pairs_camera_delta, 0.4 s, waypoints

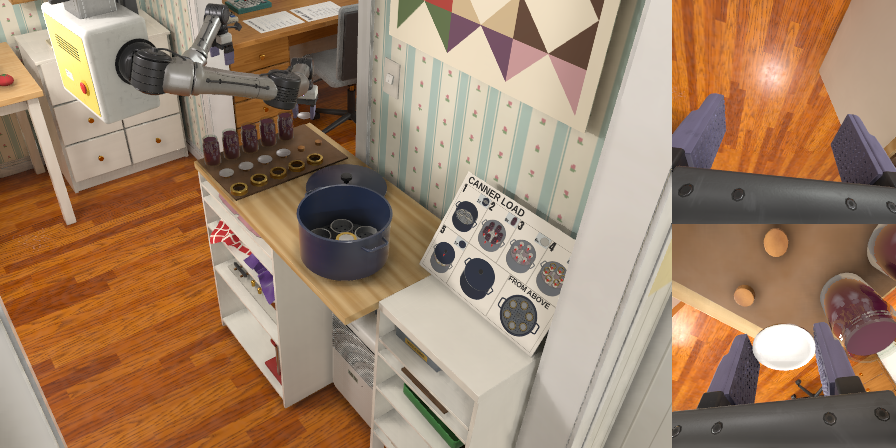R -114 -396 2322, 1 78 63, -99 -9 13, 50. L -451 -661 2565, 0 79 62, 66 46 -60, 94. Base. Camera 2083, 0 -79 -62

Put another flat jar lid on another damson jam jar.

R: position x=-56 y=-25 z=+6 rotation rx=-0.4 ry=-27.7 rz=-22.1 grip=-5 | L: position x=+0 y=+0 z=+0 | base forward=+0 left=+0 turn_left=+0.0
